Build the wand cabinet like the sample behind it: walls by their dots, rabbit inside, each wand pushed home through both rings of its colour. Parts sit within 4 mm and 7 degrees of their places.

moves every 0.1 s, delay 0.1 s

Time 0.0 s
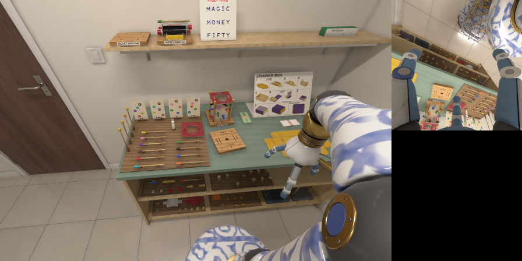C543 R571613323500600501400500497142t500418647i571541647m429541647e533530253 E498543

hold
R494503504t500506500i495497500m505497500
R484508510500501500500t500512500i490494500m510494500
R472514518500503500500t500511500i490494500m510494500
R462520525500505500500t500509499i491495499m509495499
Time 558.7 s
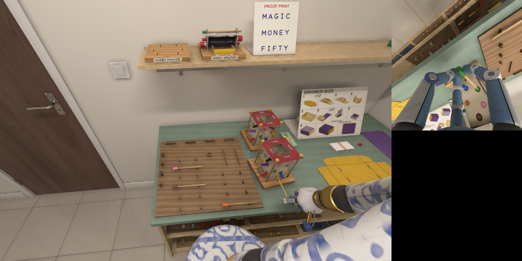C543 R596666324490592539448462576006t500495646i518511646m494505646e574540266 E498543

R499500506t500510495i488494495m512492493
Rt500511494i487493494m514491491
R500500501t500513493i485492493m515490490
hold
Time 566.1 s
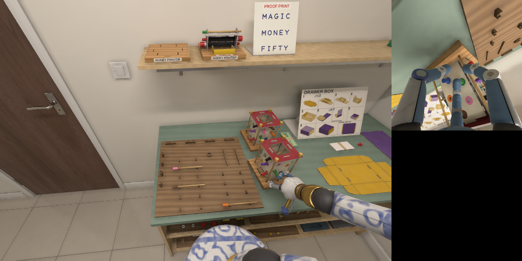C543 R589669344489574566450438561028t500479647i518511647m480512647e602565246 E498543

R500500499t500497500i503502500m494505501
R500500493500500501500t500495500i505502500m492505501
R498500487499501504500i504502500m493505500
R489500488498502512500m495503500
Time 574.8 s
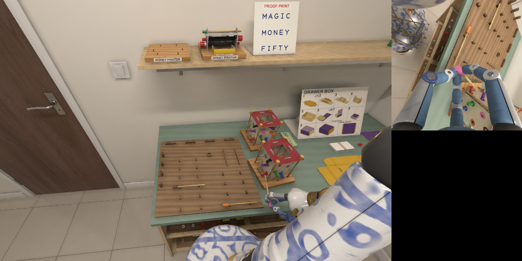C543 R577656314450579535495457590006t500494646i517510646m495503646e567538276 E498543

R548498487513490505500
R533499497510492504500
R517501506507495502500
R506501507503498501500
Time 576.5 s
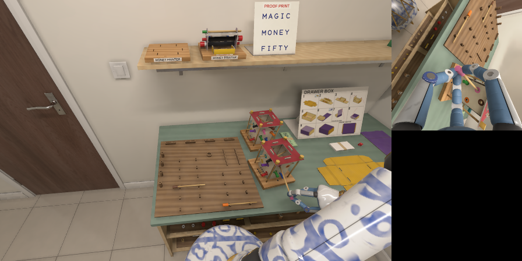C544 R593655323440569541488442581006t500493646i517510646m495503646e582549281 E498543

R499499507
R500500506
R500500504
hold
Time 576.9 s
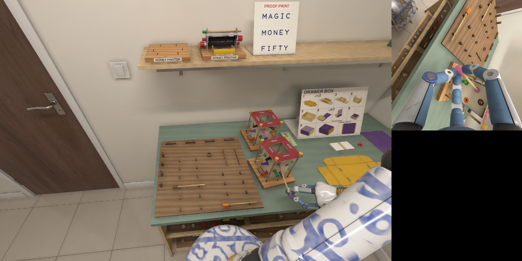C543 R593655326440569540488442581006t500493646i517510645m495503646e582549282 E498543

hold
hold
R500500503
R500500505
R501500507499500500500
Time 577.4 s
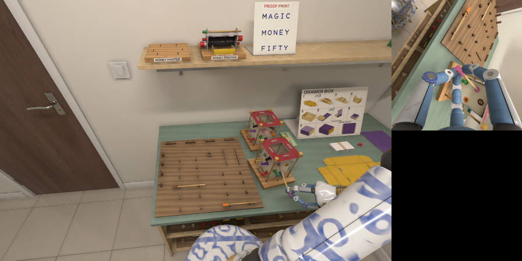C543 R593655327440569541488442581006t500493646i517510645m495503646e582549282 E498543

R501499507
R500499507
R500500507
R500500507
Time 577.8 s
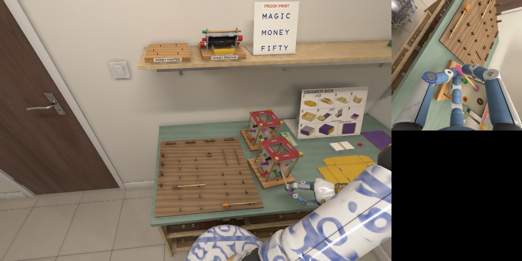C543 R593655329440570540488443581006t500493646i517510645m495503646e582550284 E498543

R501500507499500500500
R501500507
R500500507
R500500507
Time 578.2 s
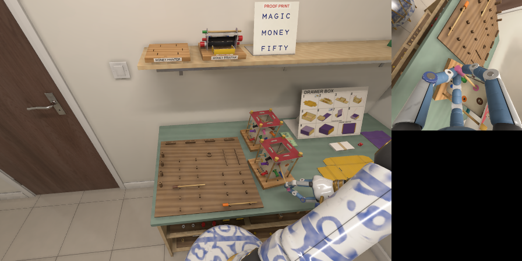C543 R593655332440570539488444582006t500493646i517510645m495503646e582550285 E498543

R500500507
R500500508
R500500507
R500500507
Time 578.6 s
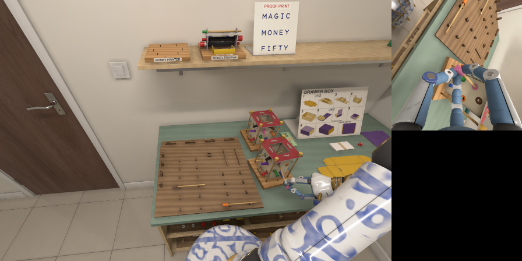C543 R593655335440570539488444582006t500493646i517510645m495503646e582551286 E498543

R500500507
R500500507
R500500507
R501500507
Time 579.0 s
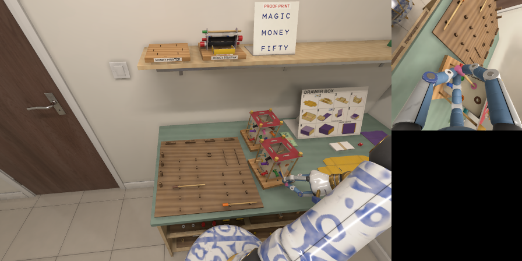C543 R593655337440570539488444582006t500493646i517510645m495503646e582551287 E498543

R501500507
R500500507
R500500507
R500500507
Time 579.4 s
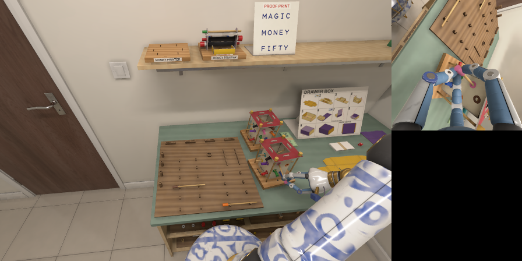C543 R594655340440570539488444582006t500493646i517510645m495503646e583552288 E498543

R500500507
R500500507
R501500507
R501500507
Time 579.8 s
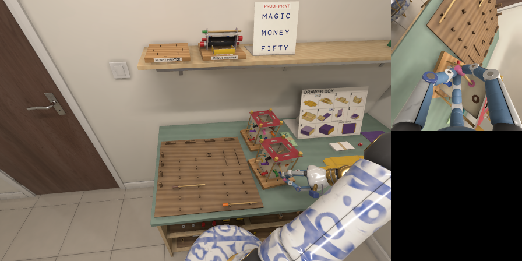C543 R594655343440570539488444582006t500493646i517510645m495503646e583553289 E498543

R500500507
R500500507
R500500507
R500500508
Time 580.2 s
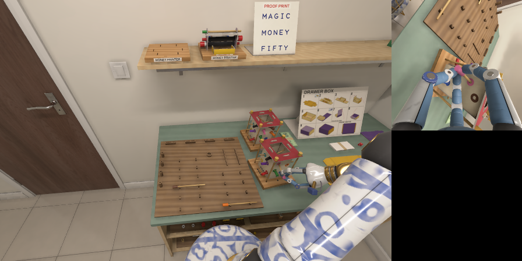C543 R594655345440570539488444582006t500493646i517510645m495503646e583553291 E498543

R500500507
R500500507
R500500507
R500500506
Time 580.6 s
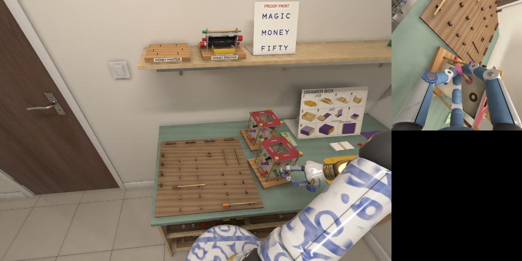C543 R594655348440570539488444582006t500493646i517510645m495503646e583554292 E498543

R500500506
hold
hold
hold
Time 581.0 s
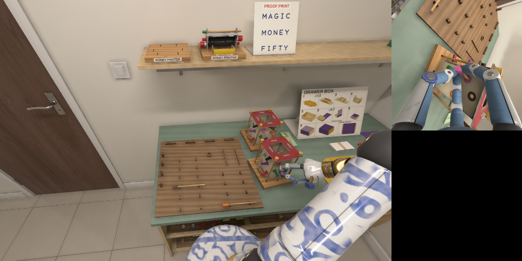C543 R594655350440570539488444582006t500493646i517510645m495503646e583555292 E498543

R501500496t500508496i489494495m511493493
R502500493t500503499i496498499m504498498
R501500494t500499500i501500500m499500500
Rt500499500i501500500m499501500
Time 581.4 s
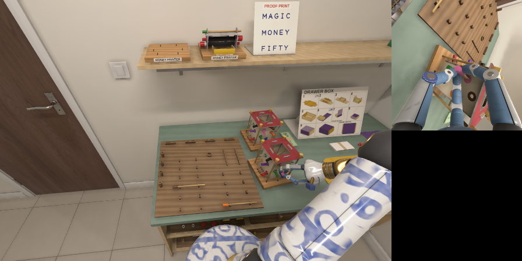C543 R595655348440570539488444582007t500493646i518510646m495503646e583554291 E498543

R500500499t500498499i501501499m499501499
Rt500498499i502501499m498501499
Rt500493500i505503500m494503500
Rt500488501i507504501m489506501
